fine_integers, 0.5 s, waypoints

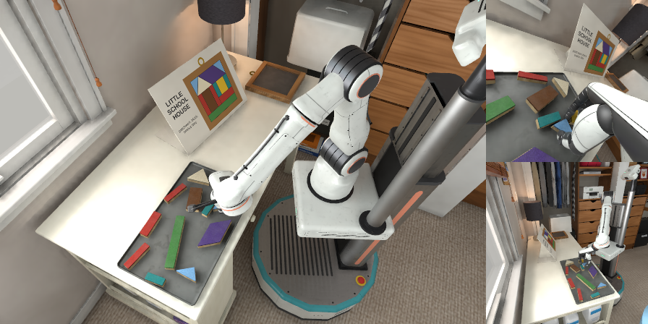R 459 98 806, 0 0 -100, 23 -97 0, 14, tips 21 43 176, 22 94 178, 9 62 99, -14 57 89, -30 57 80. Base. Camera 388 651 1760, 0 -61 -79, -100 -3 3
45886,9766,80572,31168,3603,20,1388,2128,4254,17618,2170,9374,17771,920,6171,9938,-1417,5682,8870,-2999,5678,7985,0,0,0

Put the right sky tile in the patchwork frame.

45909,9738,81988,31169,3604,22,43,2212,5083,17400,2260,8475,17558,933,6159,9177,-1400,5838,8149,-3020,5877,7429,-1,0,0
